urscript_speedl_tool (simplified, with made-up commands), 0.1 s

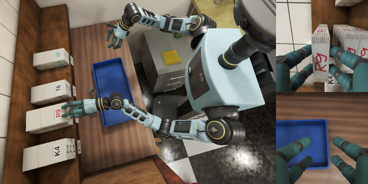R -165 613 535, -62 77 -16, -25 -1 97, 35, tips 19 -25 131, 19 25 131, -19 25 131, -19 -25 131. L -317 554 106, -97 -3 -24, -3 100 0, 20, tips 19 16 130, 19 -20 131, -19 -20 131, -19 17 131. Base. Camera 857, 0 94 34, 100 0 0

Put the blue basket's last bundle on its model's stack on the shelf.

right: speedl(in_tool([0.000, 0.003, -0.002, 0.00, 0.00, 0.00]), a=5)
right: rq_move(176)
right: set_thumb([0.000, 0.000, 0.000])
right: set_index([0.000, 0.000, 0.000])
right: set_middle([0.000, 0.000, 0.000])
right: set_ring([0.000, 0.000, 0.000])
left: speedl(in_tool([0.000, 0.000, 0.000, 0.00, 0.00, 0.00]), a=5)
left: rq_move(242)
left: set_thumb([0.000, 0.000, 0.000])
left: set_index([0.000, 0.000, 0.000])
left: set_middle([0.000, 0.000, 0.000])
left: set_ring([0.000, 0.000, 0.000])
set_base([0.000, 0.000, 0.00])
